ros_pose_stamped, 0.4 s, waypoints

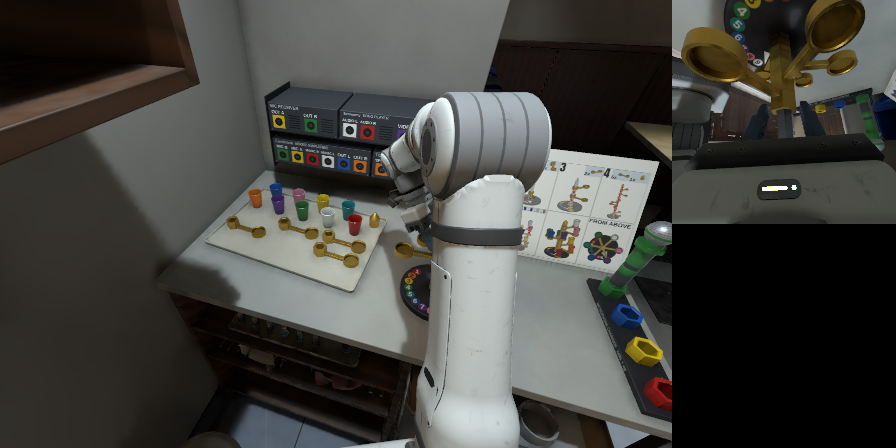R 467 -156 150, -55 -41 -73, 60 -80 0, 44. Base. Head -6 39. Camera 9 141 621, 77 -8 -63, -11 -99 0
pose: {position: {x: 0.4668, y: -0.1555, z: 0.1503}, orientation: {x: 0.882, y: 0.293, z: -0.349, w: 0.118}}
gripper: {position: 0.0442}
base: {forward: 0.0000, left: 0.0000, turn_left: 0.000}
head: {pan: -0.108, tilt: 0.685}

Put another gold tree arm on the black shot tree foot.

pose: {position: {x: 0.5167, y: -0.1040, z: 0.1806}, orientation: {x: 0.852, y: 0.390, z: -0.318, w: 0.143}}
base: {forward: -0.0005, left: 0.0000, turn_left: 0.000}
